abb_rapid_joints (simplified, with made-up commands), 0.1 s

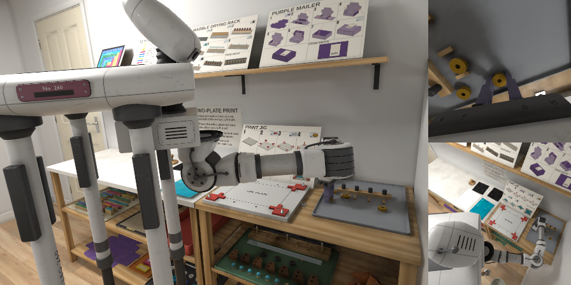R joints 19 94 -99 90 -86 82 -62, 745 236 818, 0 0 -100, -74 -67 1, 27. Torso joints 592. Base. Camera 238 -739 1326, 5 97 -23, 99 -7 -7
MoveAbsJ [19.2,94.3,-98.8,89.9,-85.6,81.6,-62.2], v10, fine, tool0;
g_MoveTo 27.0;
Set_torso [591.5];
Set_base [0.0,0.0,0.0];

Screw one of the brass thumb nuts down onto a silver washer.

MoveAbsJ [19.2,95.1,-98.0,90.3,-84.9,82.3,-61.9], v40, fine, tool0;
g_MoveTo 0.5;
Set_base [-0.1,0.1,0.0];
